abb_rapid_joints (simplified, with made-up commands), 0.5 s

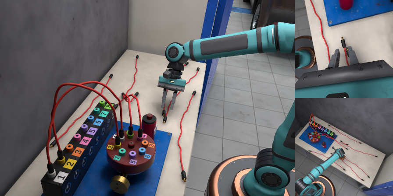R joints 20 -6 119 28 74 69, 555 -74 58, 7 45 -89, 99 -15 0, 27. Base. Camera 600 834 704, 4 -83 -56, -99 -10 7
MoveAbsJ [19.9,-5.7,119.2,27.6,73.9,68.9], v10, fine, tool0;
g_MoveTo 26.9;
Set_base [0.0,0.0,0.0];

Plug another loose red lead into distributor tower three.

MoveAbsJ [18.2,-5.5,120.8,28.2,71.6,69.5], v20, fine, tool0;
g_MoveTo 23.9;
Set_base [-0.1,-0.1,0.0];
